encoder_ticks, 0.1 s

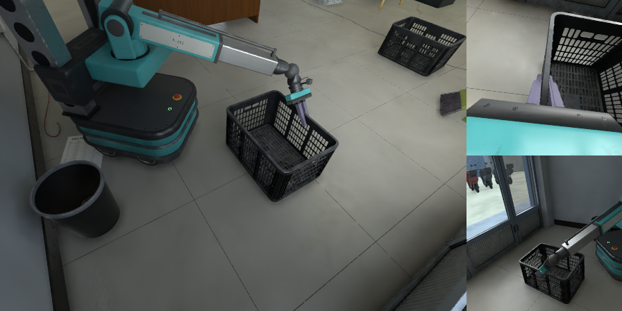R joints -18 73 252 -45 -59 82, 881 95 220, 48 -48 -73, -71 -71 0, 14. Torso joints 126. Camera 676 -866 1032, -10 62 -78, 97 22 5
1846,2875,252,1535,1377,2983,14,126

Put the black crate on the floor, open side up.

1845,2878,252,1535,1370,2978,0,126
